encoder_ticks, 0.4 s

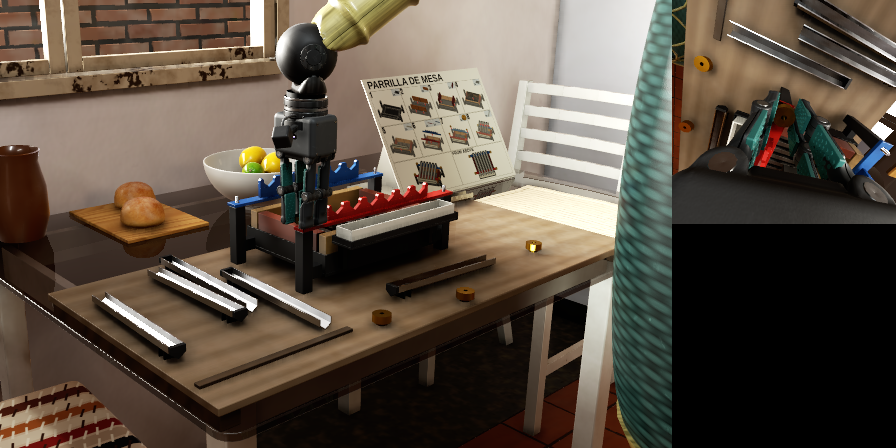R joints 124 25 39 105 -62 -52 -33, 726 -111 164, 0 1 -100, 100 -1 0, 24. Torso joints 627. Base. Camera -76 756 515, 62 -73 -30, -76 -65 2
3463,2336,2494,3246,1338,1455,1673,24,627,0,0,2048

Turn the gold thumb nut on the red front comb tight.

3515,2263,2405,3244,1442,1526,2201,15,627,0,0,2048
